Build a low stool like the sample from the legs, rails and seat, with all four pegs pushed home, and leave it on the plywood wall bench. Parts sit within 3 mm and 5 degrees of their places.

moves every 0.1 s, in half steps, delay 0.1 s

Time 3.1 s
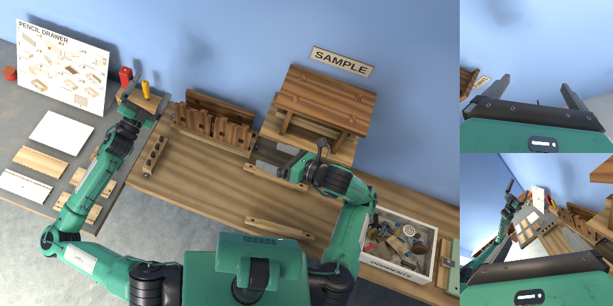C561 R555764395422535552562536569110e647821383 L471758448550455575432426501110e397830342

L550518478570480585500
L546530476567484580500e479456500
L541540476565488576500
L531546477561492572500
L525554475556496568500
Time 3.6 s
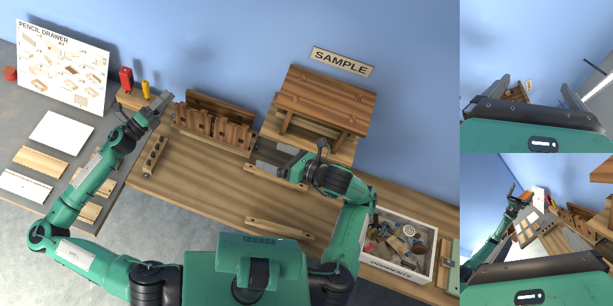C561 R555764395422535552562536569110e647821383 L483765443572459556500419441110e391819342

L519556476552498560500e484464491
L515558476547500554500
L509552479539504547500
L505548484531504540500
L501540486526504532500e494482497
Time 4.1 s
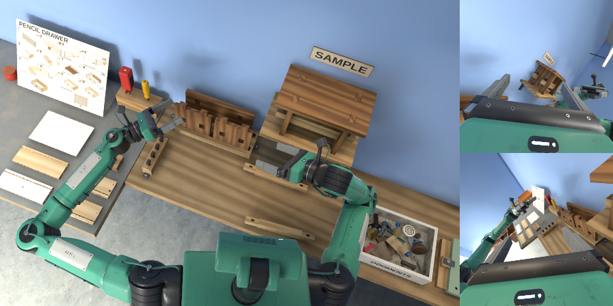C561 R555764394422535552562536569110e647821383 L487780437588478542532463413110e387811339

L501532488519504524500
L500520491513502516500
L502510495506502508500
hold
hold
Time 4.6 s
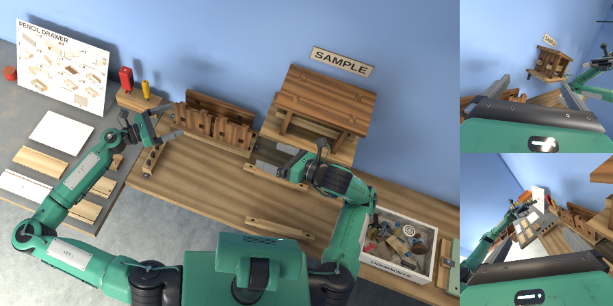C561 R555764395422535552562536569110e647821383 L487788435592489537535484408110e386808338

hold
L501498497
hold
L502496495
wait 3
B500501499
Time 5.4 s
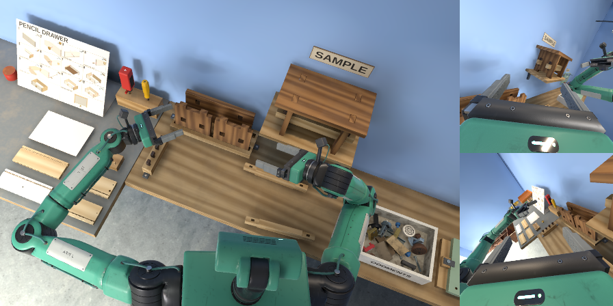C561 R555764395422535552562536569110e647821383 L487787435592489537535484408110e386808338

B501507496
B501517491
B502529486
L492500498500500500500 B503540481
B505549476
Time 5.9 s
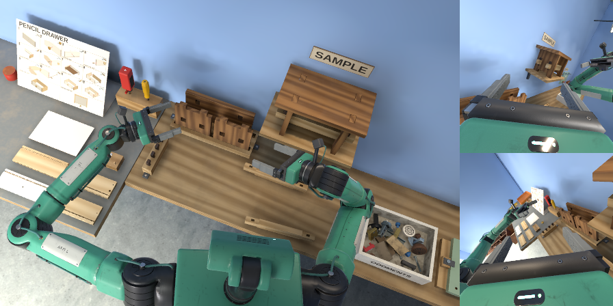C561 R552764394423535554564537567110e643821381 L484787437593489534532484407110e381808341

B506556471
B507562468
B507567466
B507570464
B507570464
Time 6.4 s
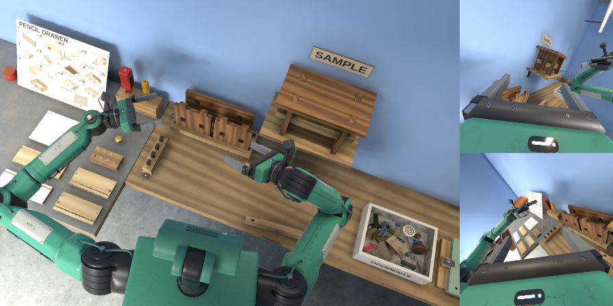C561 R532764396430535562571537560110e623821373 L470787446597489524522484404110e358808361

B507568465
B507565467
B506560469
B505553473
L504498495 B504545477
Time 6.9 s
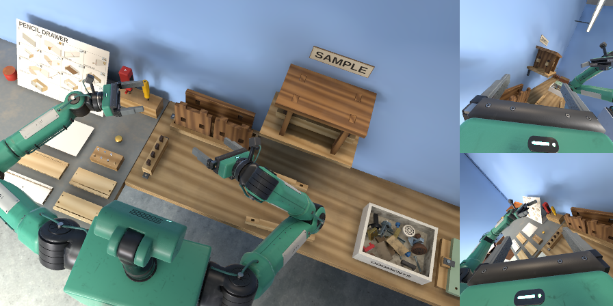C561 R511764400438536570578536551110e599821366 L455788457599489512510483402110e335808387

B504536482
B502525487
B501513493
hold
hold
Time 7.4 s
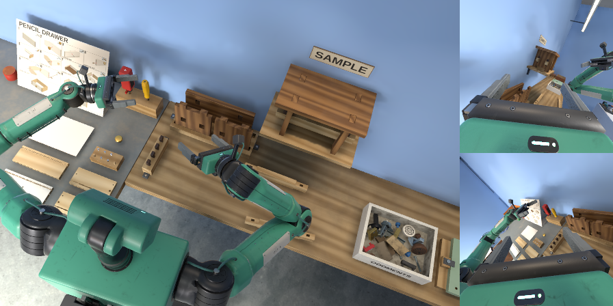C561 R503764403442536573581536547110e587821363 L450788462599489507505483401110e325808400

hold
hold
hold
hold
hold
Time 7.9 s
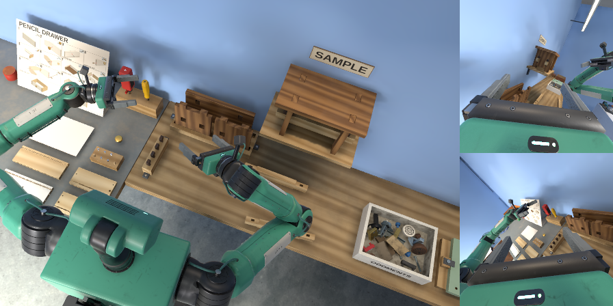C561 R503764403441535573580536547110e587821364 L451788462599489507505484401110e325808400

hold
R516522501500496496500 L527510499503504510496
R531548504501492493500 L553526501506508520489
R549572508499488489500 L579538503509510529500
R558584508498484488500 L592544503509512534493
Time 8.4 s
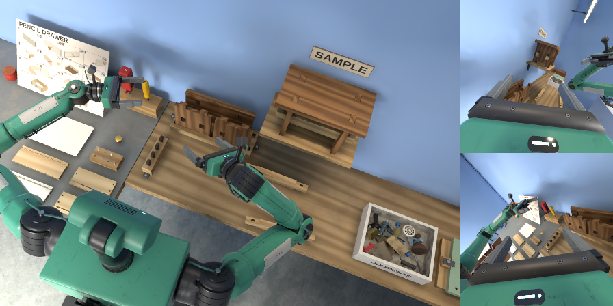C561 R507771403440537571580533550110e589826359 L457792462600498503503487401099e328807404

R559590509500482487500 L594546502510514536500
R558592510500484487500e507568406 L590548504511514537493
R558590510499484485500e502556415 L589548505511514537500
R558590510499484485500 L589548505509512538493
R558590510499484485500 L589550505508512536500
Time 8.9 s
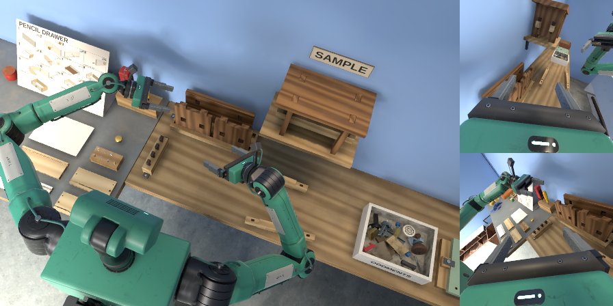C561 R523795406435546560575525562110e593843334 L481805464595530492493495400078e346798421

R559592509499484485500 L589548505510512536494
R558592510499484485500 L589548505511514537500
R558590512499484485500e498518454 L587548506511514537493e621454540
R558590512499484485500e496516463 L585548507511514537500
R558590510499484485500 L585548507510512536493
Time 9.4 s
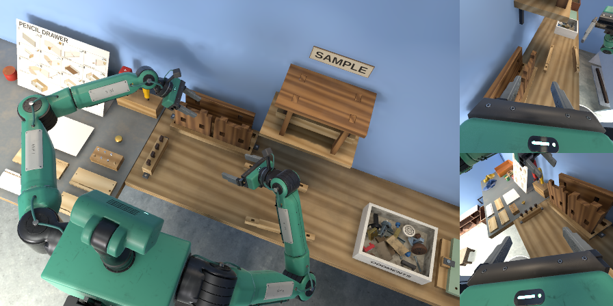C561 R538819409433555550567516572110e593850317 L504818466578560485481500402065e374787433

R558590510499484485500 L584546505510512536500
R558590510499484485500 L582546506510512536494
R558590512499484485500 L580546505510514536500
R560588516501482484500 L576542507511512533496
R564584523501482484500e499498514 L562534506511510528500
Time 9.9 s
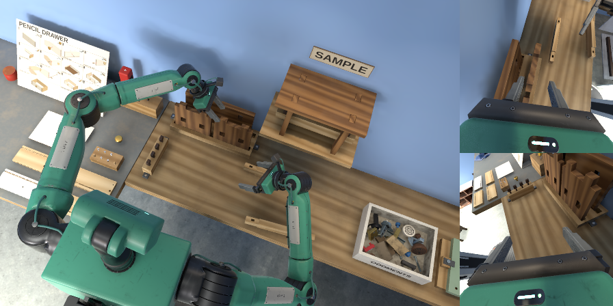C561 R554843413434564539557509582110e594851309 L526831469553583483469500405048e410780436

R567576528500482482500e499496528 L545526503507508521500
R568570534498484483500 L522514502504504512500
R572562541498484483500
R574552545500482482500 L496498500
R570540547501484484460
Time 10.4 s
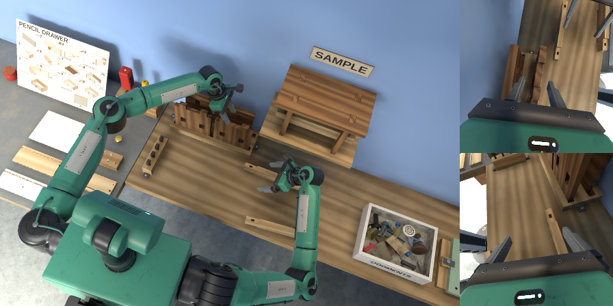C561 R573863421438573527544503590110e594849316 L534835470541590485465500406048e431780431

R561530542500488487460
R547520534499490489460
R525508518501494493466
hold
hold
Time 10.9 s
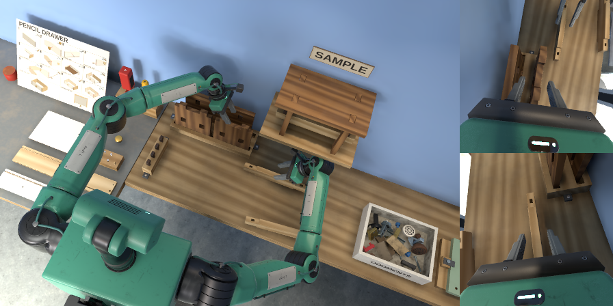C561 R585870429442578521534500594046e595843329 L534835470541590485465500406048e431780431

hold
hold
hold
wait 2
R495494498 L494498497
L492498498
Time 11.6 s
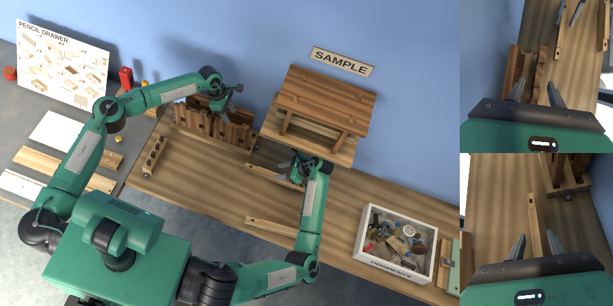C561 R585869429442579521535500594046e595843329 L534835470541590485465500406048e431780431

hold
hold
hold
R492516498 L504524491499500503500
R486534496499500498500 L510548485
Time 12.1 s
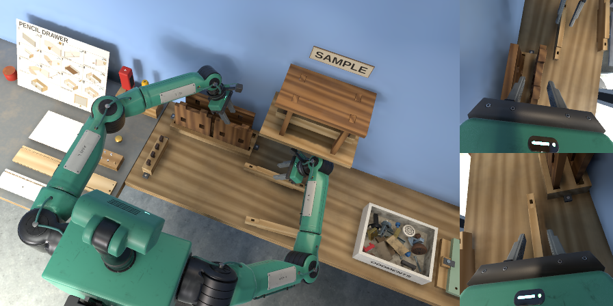C561 R585869429442579522535500594046e595843329 L534836470541590485465500406048e430780431

R483546498 L516562483499500503500
R485542501e482520505 L516554487
R487538500 L515548490
R489530501500502500500 L513540491
R493518499 L507524492
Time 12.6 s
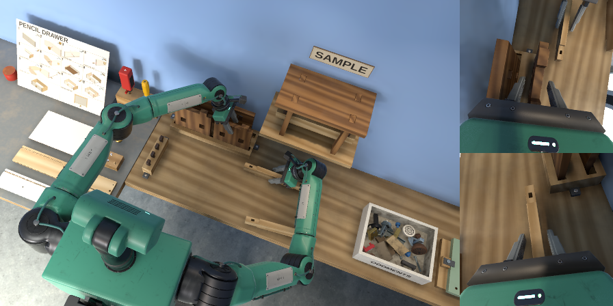C561 R581880429442579521535500594046e592848328 L538850467539591484465499406048e436787429

hold
R497496499
R497496499500500500460 L496496497500500500460
R497496499500500500460 L497496499500500500460
R497498499500500500460 L499498498500500500460
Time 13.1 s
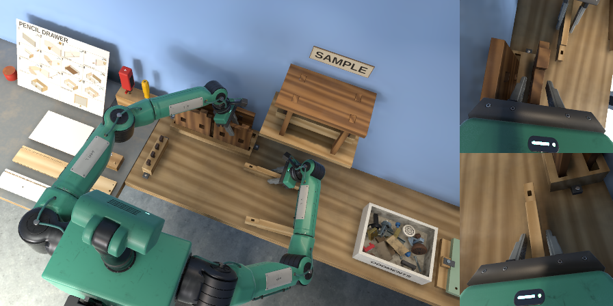C561 R581882430442579521535501594029e591848328 L539852467539591484465499406031e437789429

L498498496500500500480
hold
L496498497
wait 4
L496474497
L496448497
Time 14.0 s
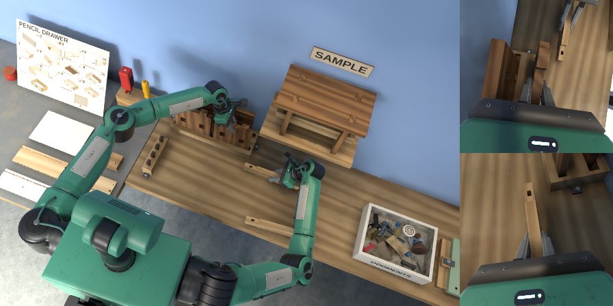C561 R581882430442579521535501594022e591848328 L539852467539591484465499406018e438789428

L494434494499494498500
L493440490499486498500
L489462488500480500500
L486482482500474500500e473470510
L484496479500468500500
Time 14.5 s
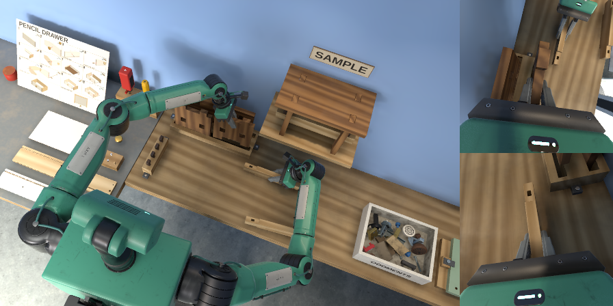C561 R581882430442579521535501594022e591848328 L539840466540591487473499404018e433781430

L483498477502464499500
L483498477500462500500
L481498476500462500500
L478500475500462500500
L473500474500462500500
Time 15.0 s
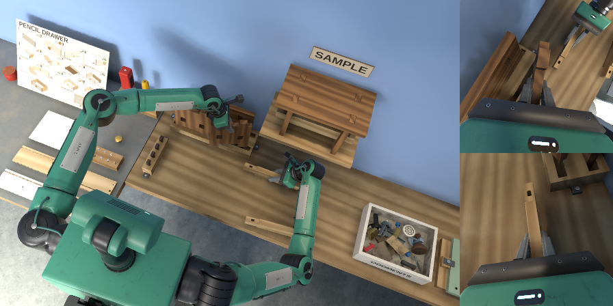C561 R581882430442579521535501594022e591848328 L535841460542591502505499400018e424771432

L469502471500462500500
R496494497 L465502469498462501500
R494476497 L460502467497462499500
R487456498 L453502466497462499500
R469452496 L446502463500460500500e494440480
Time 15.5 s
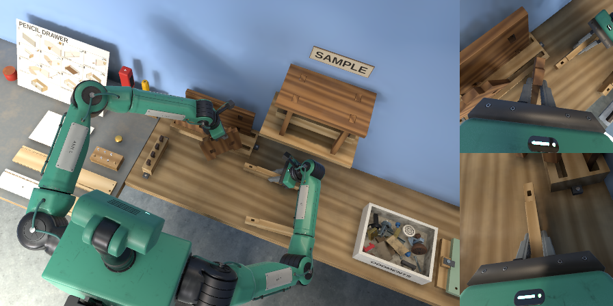C561 R580881430442579521535501594022e592848328 L527842454539590517538500408018e419758430

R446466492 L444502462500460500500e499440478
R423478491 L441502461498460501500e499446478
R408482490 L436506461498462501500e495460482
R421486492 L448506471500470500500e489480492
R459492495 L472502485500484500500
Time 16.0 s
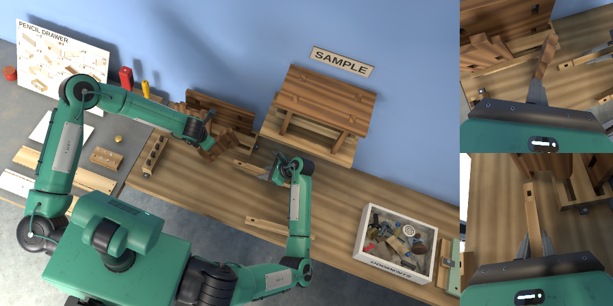C561 R566873428443579521535500593022e591850326 L513843444531590529568500427000e417742424

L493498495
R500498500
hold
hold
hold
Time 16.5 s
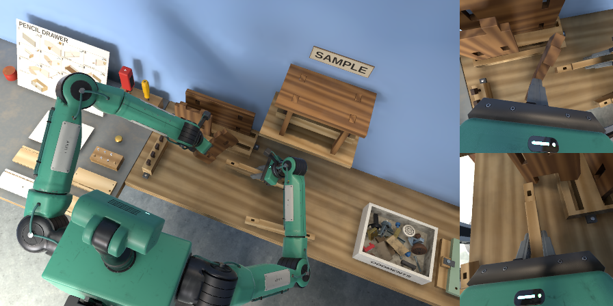C561 R561872428442579521535501594022e590851326 L510843443529590532573500432000e416741424

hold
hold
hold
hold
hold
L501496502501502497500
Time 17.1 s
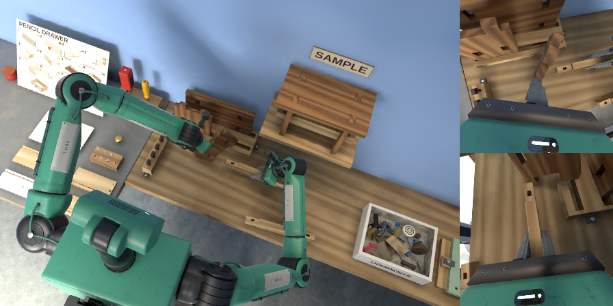C561 R561872428442579521535501594022e590851326 L509843443529590532573500431000e416741424

L506496503504506495500
L513494507507508492500
L516492509509510491500
L518492513510512488500
L521492514510514488500
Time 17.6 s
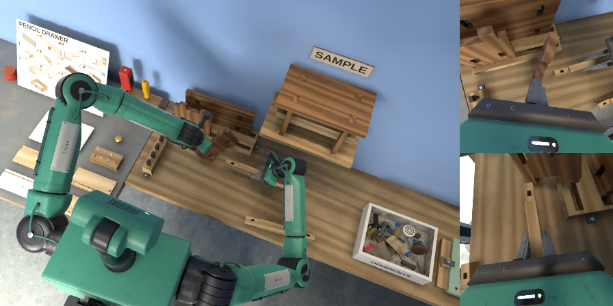C561 R561872428442579521535501594022e590851326 L512842444535587534569500428000e416742425

L520494512510514488500
L520494512510514488500
L518496513508512489500
L516496512508510489500
L511498508507508492500
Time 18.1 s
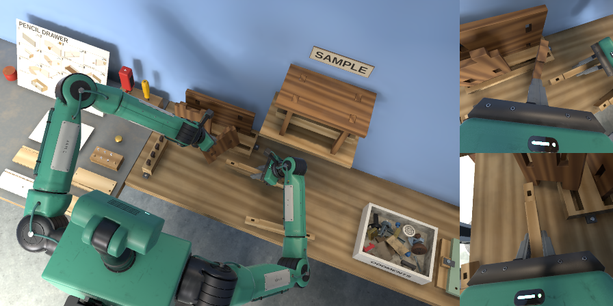C561 R561872428442579521535501594022e590851326 L518841448548580535560499420000e414745426

L506498503504506495540
L503496501503504496540
L502496499501502497540
L499498498500500500525
hold
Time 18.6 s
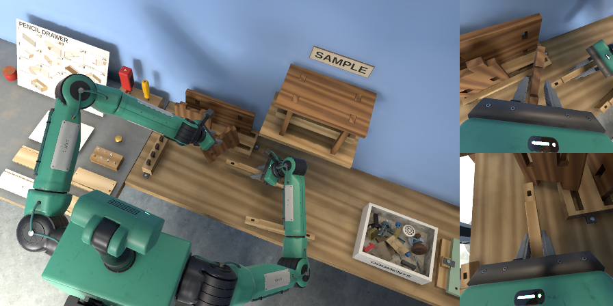C561 R561872428442579521535501594022e590851326 L521841450553577535556499417042e413748428

hold
L497500499
L501510502e512508501
L507522505e518518504
L513528507
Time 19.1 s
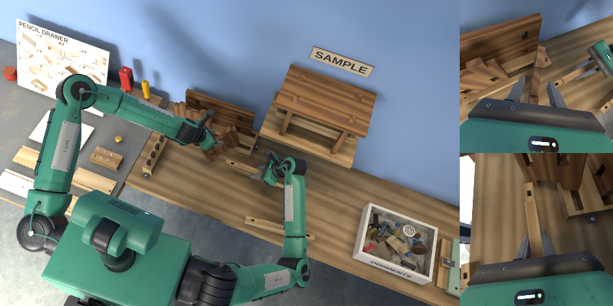C561 R561872428442579521535500594022e590851326 L521842450553577535556500417048e414748428

L511528508e510544515
L509526509e500552518
L506524508
L505514504
L502504499
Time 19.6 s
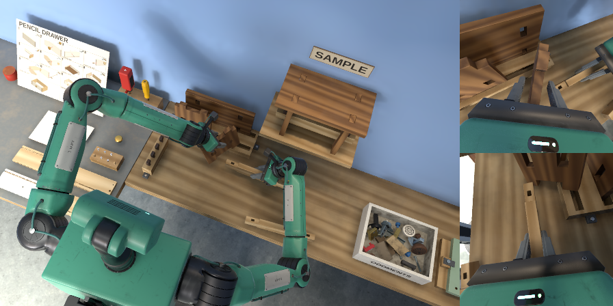C561 R561872428442579521535501594022e590851326 L525849452553577535556500417048e416758431

hold
hold
hold
L497498499500500500460
L497498499500500500460
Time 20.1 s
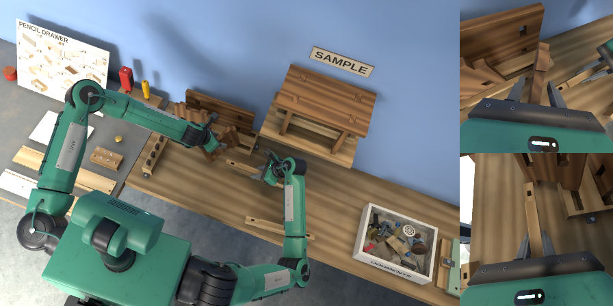C561 R561872428442579521535501594022e590851326 L525850452553577535556500417048e417758431

L498496496500500500464
hold
hold
hold
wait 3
L497498499e490522507
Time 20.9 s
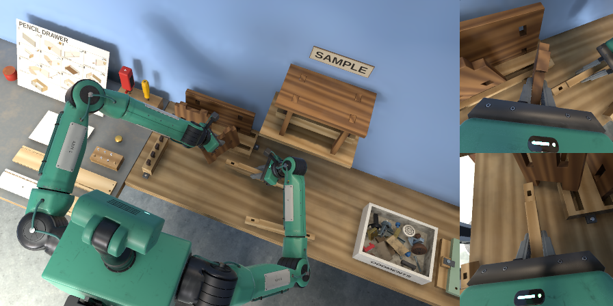C561 R561872428442579521535501594022e590851326 L525850452553577535556500417018e417758431

Le474556519
Le463582524
L493498499e458594523
Le464598517
Le472598511
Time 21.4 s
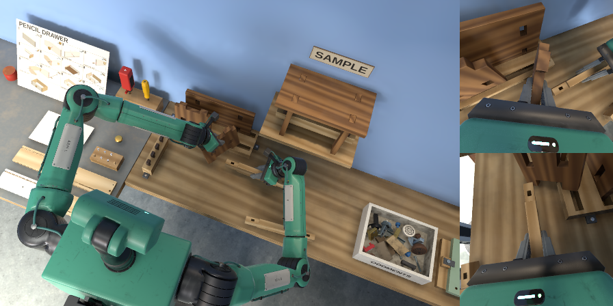C561 R561872428442579521535501594022e590851326 L525850453553577535556500417018e410772435

Re498500505 L497498499e478596505
L497500499e479596500
Le486598494
L496500497e492598489
Le498600483
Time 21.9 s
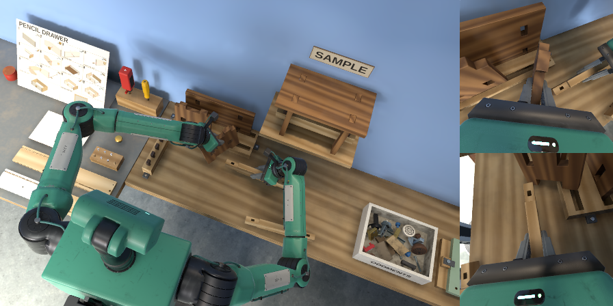C561 R561872428442579521535501594022e590851326 L525850453553577535555500417018e404796436

Le502598478
L498502496e508598473
L499502498e510574476
L499502498e509538486
hold
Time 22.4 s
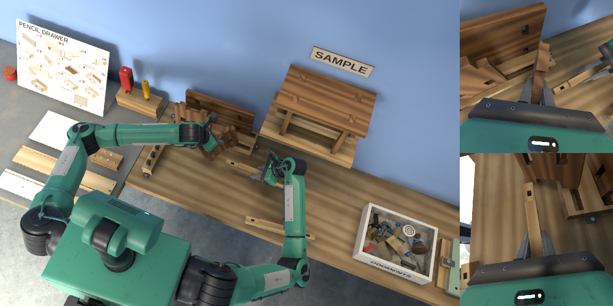C561 R561872428442579521535500594022e590851326 L525850453553577536556500417018e404819430

hold
L498476496498498501500
L494454494498496501500
L482446487498490501500
L465464476495484503500
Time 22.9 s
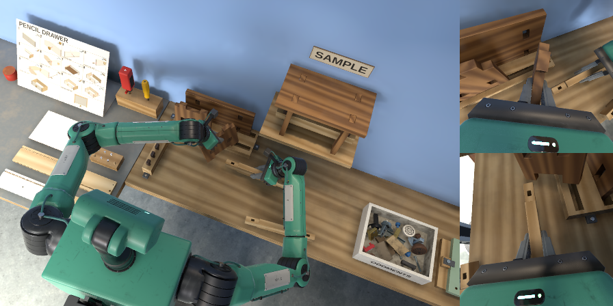C561 R561872428442579521535501594022e590851326 L524844452552578536557500418018e404819431

L449482468491476505500
R492496498 L439498462490470507500
R470494495 L433508459489466508500
R444490493 L429510456489464508500
R416486490 L426508455489462508500
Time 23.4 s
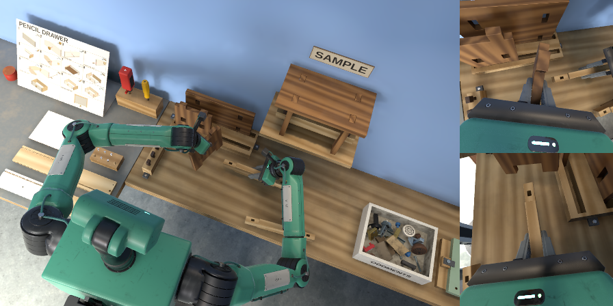C561 R557872428442579521535500594022e589852326 L510843444537583540576498435018e400818431

R400484490501500502500 L428508454488462511500
R398484491e468526517 L429512456488464511500
R406484493501498502500e467524522 L435518460489468508500e484500499
R421488501 L454532468492476506500e481490503
R441492509 L472542481496486505500e484500499
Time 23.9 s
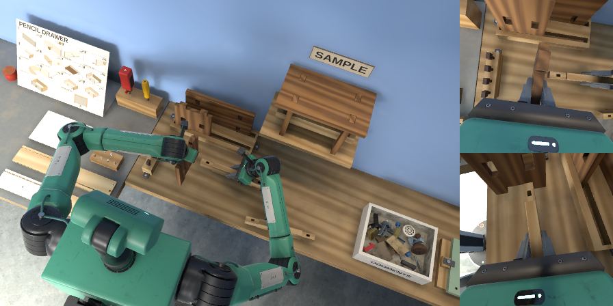C561 R533868426442578522535500594022e583857328 L493846434518590541592499462018e396820430

R467496506 L488546490e493512495
L495536496
L498516496
L498510496
hold
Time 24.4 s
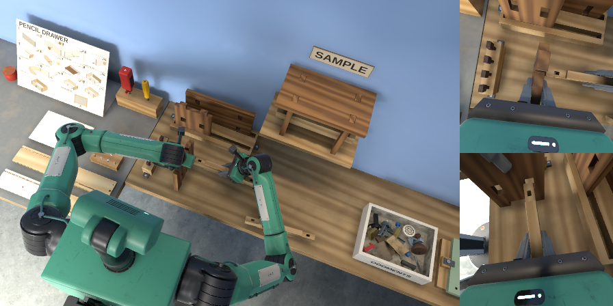C561 R528868427442578522535500594022e580858331 L491854432515590541594500465018e394821430

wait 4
R499498498
hold
hold
R489500506499502498500 L498508496
R476500510 L498506496
R470500511499500498500
R469498510 L496504497
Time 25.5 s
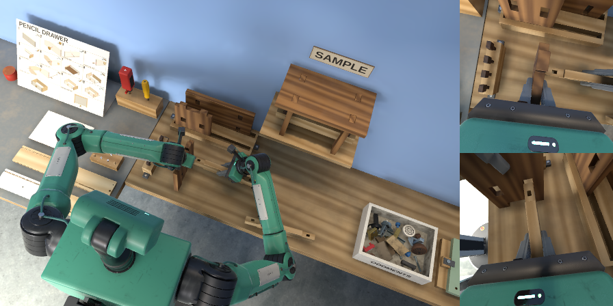C561 R526869428442579521535501593022e579858333 L491854432515590541594500465018e394821430

R465498512
R456498514
R450498517
R451498515
R469498510
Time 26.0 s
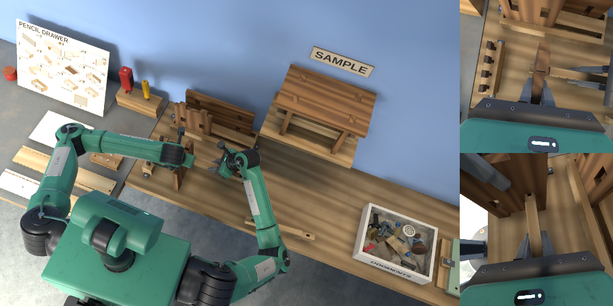C561 R516869432443579521535500594022e574859339 L491854432515590541594500466018e394821430

R488498502
hold
hold
hold
R497498499500500500520
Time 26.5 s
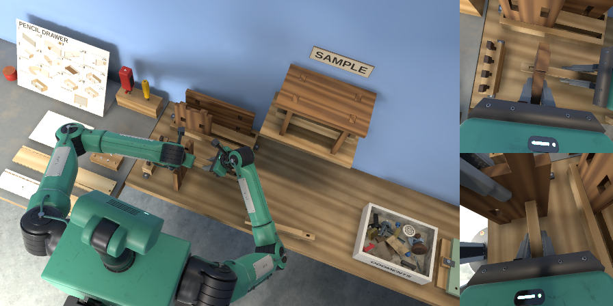C561 R512869434443579521535500594022e572860341 L491854432515590541594500466018e394821430

hold
hold
hold
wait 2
R507476496e499496507
R516454492
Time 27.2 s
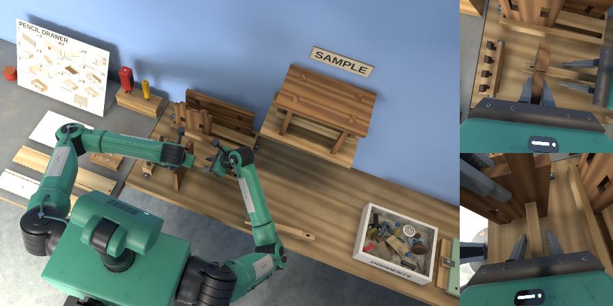C561 R512869434442579521535500594042e572860341 L491854432515590541594500465018e394821430

R522442486
R526446481499500498500
R538464473499498498500
R546484462
R559502448499498498500e535498450
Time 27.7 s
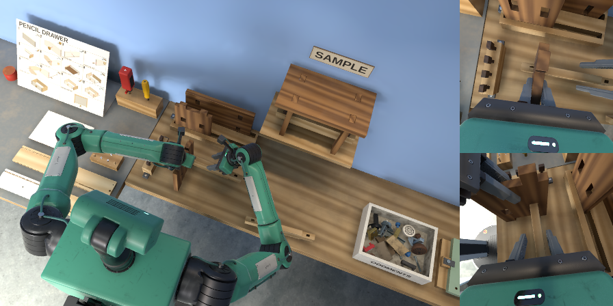C561 R518857430443579521535500594042e577856341 L491854432515590541594500465018e394821430

R567510439499496498500e539498436
R575514433498496496500e542494426
R576516430498496496503
R578516429498496496500
R580518428498496496500
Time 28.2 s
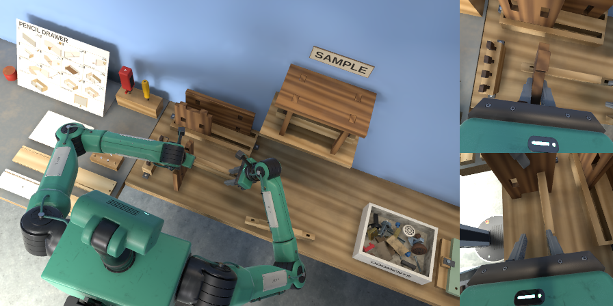C561 R536860415444581519532500595043e588854323 L491854432515590541594500465018e394821430

R578516429500496496500
R578516429501496497500e530474416
R579516431499496498500e525472419
R579516431498496496500e524466422
R578516429498496496500e523460424
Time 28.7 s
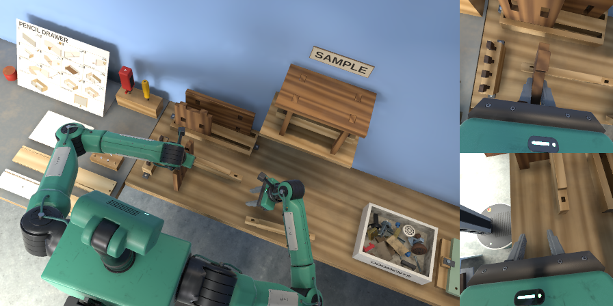C561 R557864396445582517529500596045e598847299 L491854432515590541594500465018e394821430

R576516430498496496500e520460426
R575516433498496496500e515460431
R571514437498496496500e510464438
R558512447498496496500
R542508460
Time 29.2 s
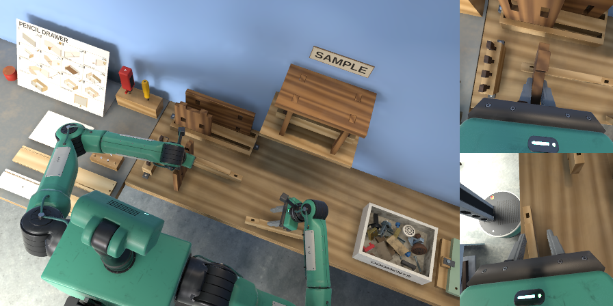C561 R578868379447583514526500597045e602837279 L491854432515590541594500465018e394821430

R522504477
hold
hold
hold
hold
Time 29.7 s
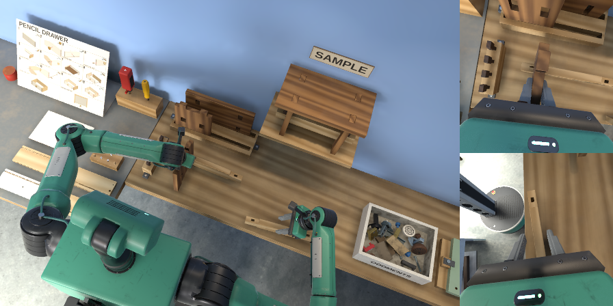C561 R584870373447584513525501597045e602834274 L491854432515590541594500465018e393821430

R500516500
R500534500498500501500
R496544500496500502500
R494542501
R492536502
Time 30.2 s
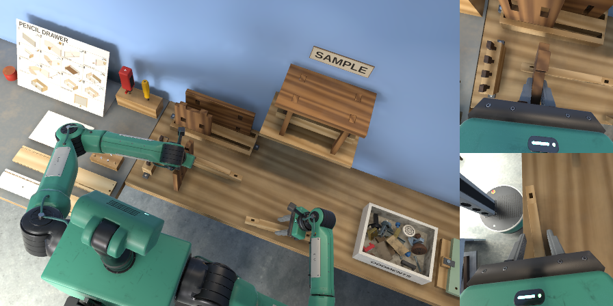C561 R584876373447584512525502597045e601836275 L491854432515590541594500465018e393821430

R491530500
R493518499
hold
hold
R497496499499500498460
